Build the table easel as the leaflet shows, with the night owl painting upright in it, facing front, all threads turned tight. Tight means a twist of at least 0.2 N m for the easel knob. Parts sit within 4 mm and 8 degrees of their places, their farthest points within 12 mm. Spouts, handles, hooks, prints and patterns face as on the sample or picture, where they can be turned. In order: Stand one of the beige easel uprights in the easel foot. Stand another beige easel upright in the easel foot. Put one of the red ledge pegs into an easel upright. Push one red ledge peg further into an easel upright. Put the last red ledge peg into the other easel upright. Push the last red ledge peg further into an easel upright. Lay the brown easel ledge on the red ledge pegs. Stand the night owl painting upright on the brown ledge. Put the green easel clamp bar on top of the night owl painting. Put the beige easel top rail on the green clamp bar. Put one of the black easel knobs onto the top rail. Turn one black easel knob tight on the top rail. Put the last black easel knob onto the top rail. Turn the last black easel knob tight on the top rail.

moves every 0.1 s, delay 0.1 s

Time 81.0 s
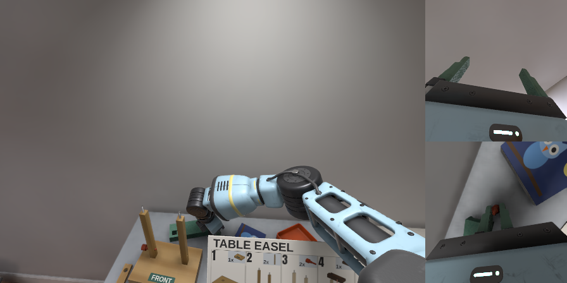C527 R501662367528594520558500419016e550576331 L359471352475502597409533476110e382533254

R487451496499489501500e507469506
R480444493498483501500e504468505
R476442491498479501500e502468503
R473440490498477501500e499468502
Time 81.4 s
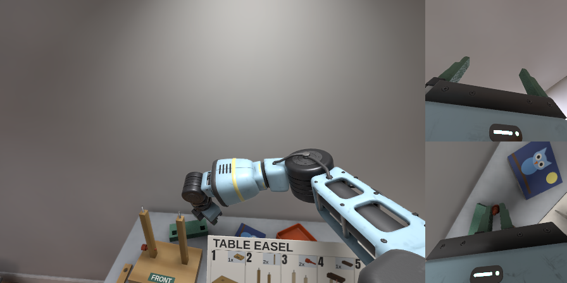C527 R496643366523594523570500429016e553564334 L359471352475502597409533476110e382533255

R472440490499475501500e496468501
R472441490500475500500
R471439491501476500500
R472440490501476500500
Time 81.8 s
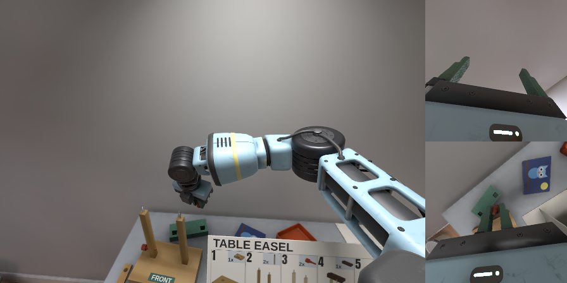C527 R484617362513595528591500459016e552550334 L359472352475502597409533476110e382533255

R473442490501476500500
R474446491502478499500e489471494
R480457494502483499500
R487472495501489500500
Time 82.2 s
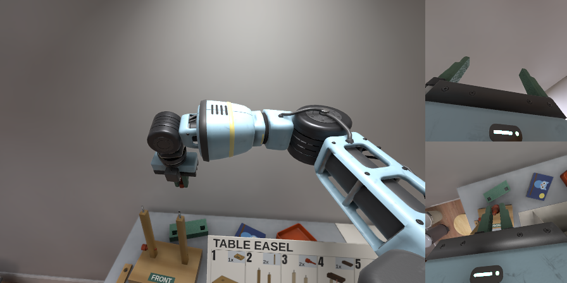C527 R472592358503594533600500492016e548538332 L359471352475502597409533476110e382533255

R494487498500495500500
hold
hold
hold
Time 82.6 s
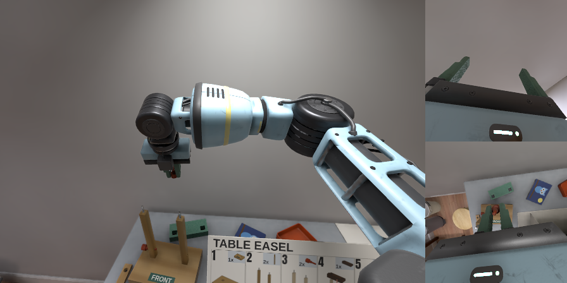C527 R469584356500594534600499503016e546534331 L359471352475502597409533476110e382533254

hold
B498503496
B496508489
B493514481
B490519474
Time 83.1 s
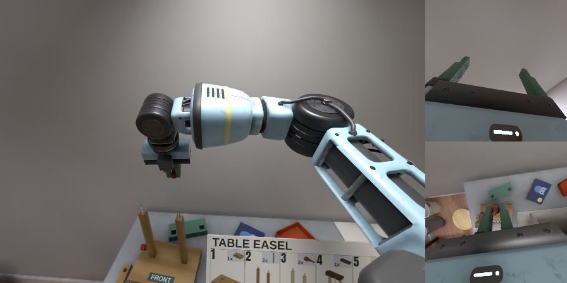C527 R469584356500594534600500502016e546534330 L359471352475502597409533476110e382533254

B487524467
B485528461
B484532457
B483534453
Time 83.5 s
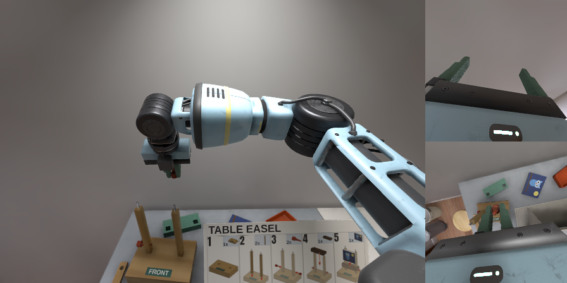C527 R469584356500594534600500502016e546534331 L359471352475502597409533476110e382533254

B482536450
R499500500 B481537449
B481537449
B482537450
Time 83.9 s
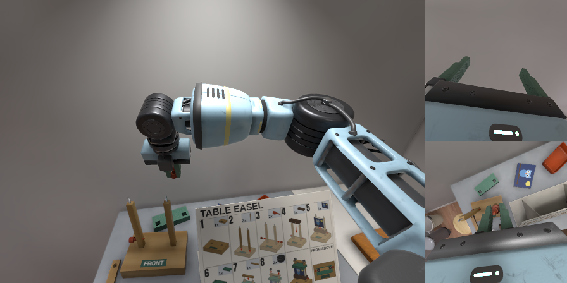C527 R469584356500594534600500502016e546534331 L359471352475502597409533476110e382533255

B483535452
B484532456
B485528461
B487524467
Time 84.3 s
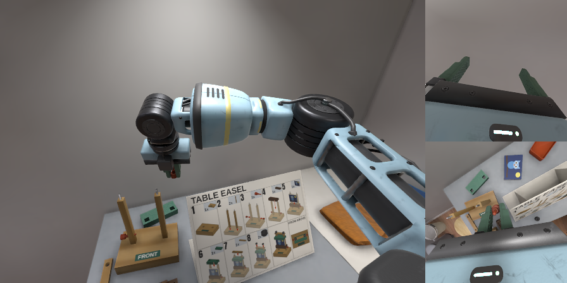C527 R469584356500594534600499502016e546534331 L359471352475502597409533476110e382533255

B490519473
B493514480
B496509488
hold
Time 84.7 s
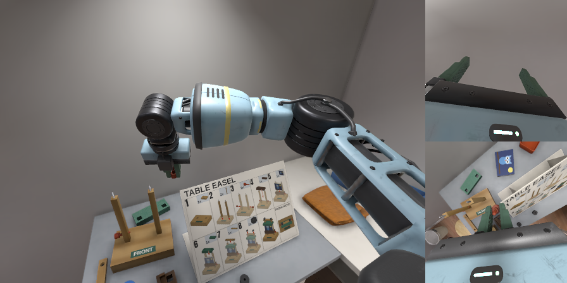C527 R469584357500594534600499502016e546534331 L359471352475502597409533476110e382533255

hold
hold
hold
hold
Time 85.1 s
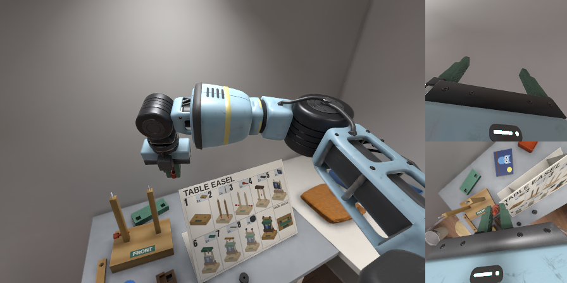C527 R469584356500594534600499502016e546534331 L359471352475502597409533476110e382533254

R498501499
R494506497501498500500
R489514495501495500500
R480525490503488499500
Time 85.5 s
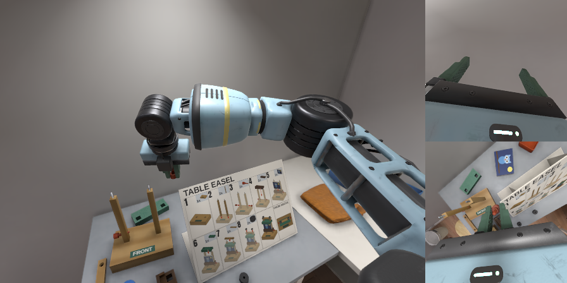C527 R468585356499594534600499503016e545535331 L359471352475502597409533476110e382533255

R473536486505481499500
R470545484505475499500
R470551484503473498500e484524500
R472554485502473498500e484526499
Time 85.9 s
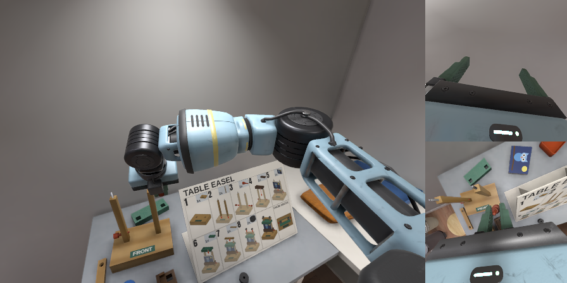C527 R457599351492592538596497529016e539542332 L359471352475502597409533476110e382533255

R474556486500474499500e485529498
R476558489498476499500e486533497
R477559491497477499500e486535496
R480558495496479500500e487536494
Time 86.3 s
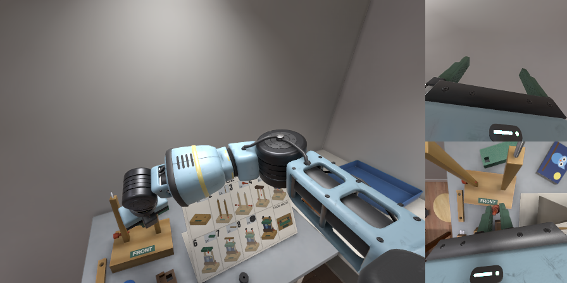C527 R446624345480592533577494563016e532555331 L359471352475502597409533476110e382533255

R483555498495481501500e489535492
R487541500496486501500
R492527500497491501500
R497513501
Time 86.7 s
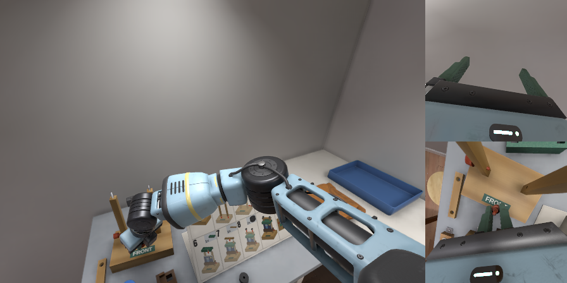C527 R438646343473594521557499582016e526569327 L359471352475502597409533476110e382533254

hold
R500500500500500500500
hold
hold
R500503500
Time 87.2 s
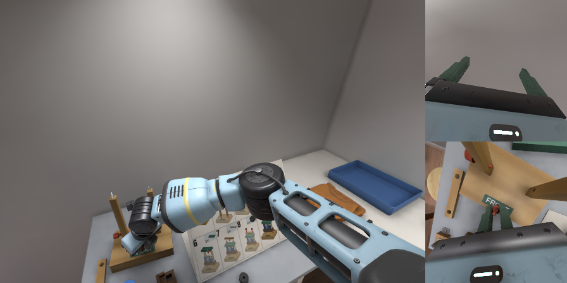C527 R437650343471594519554500584016e526571327 L359471352475502597409533476110e382533255

R499507500500499500500
R499511500
R499512500
R500509499501500500500
